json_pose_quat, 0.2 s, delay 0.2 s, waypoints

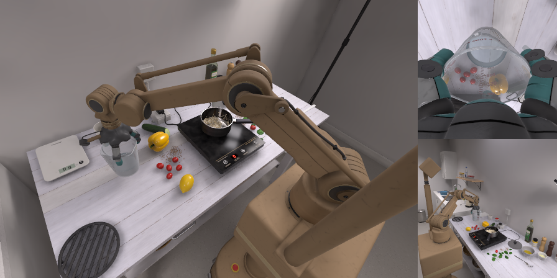R 614 410 172, 0 0 -100, 89 -45 0, 109, tips 0 -65 120, 56 32 120, -56 32 120. Camera 56 505 755, 49 -49 -72, -63 -77 9
{"arm": {"position": [0.614, 0.410, 0.172], "rotation": [0.002, -0.852, -0.523, -0.002], "gripper": 0.109, "thumb": [0.000, -0.065, 0.120], "index": [0.056, 0.032, 0.120], "middle": [-0.056, 0.032, 0.120]}}

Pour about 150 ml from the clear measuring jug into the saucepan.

{"arm": {"position": [0.612, 0.360, 0.232], "rotation": [-0.008, -0.825, -0.564, -0.027], "gripper": 0.094, "thumb": [0.000, -0.045, 0.120], "index": [0.028, 0.016, 0.117], "middle": [-0.027, 0.015, 0.117]}}
